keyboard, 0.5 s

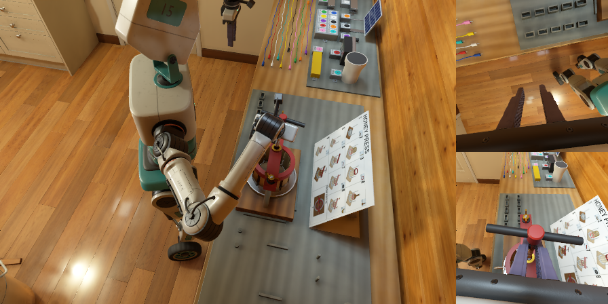R 180 821 691, 27 75 61, 91 0 -41, 15. L 17 861 1249, 0 100 1, -27 1 -96, 34. Base. Camera 1178, 0 81 59, 100 0 0

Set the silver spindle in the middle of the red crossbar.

R> f10 x14
